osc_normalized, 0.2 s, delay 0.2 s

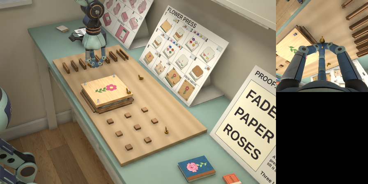R 438 70 909, -1 2 -100, 84 55 0, 0, tips 0 -8 146, 7 5 146, -6 3 146. Base. Camera 161 -1090 1632, 31 75 -59, 93 -36 3

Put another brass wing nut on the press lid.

[-0.074, -0.064, 0.023, 0.005, -0.016, 0.656, 1.00, 0.000, 0.000, 0.000, 0.000, 0.000, 0.000, 0.000, 0.000, 0.000, 0.000, 0.000, 0.000]
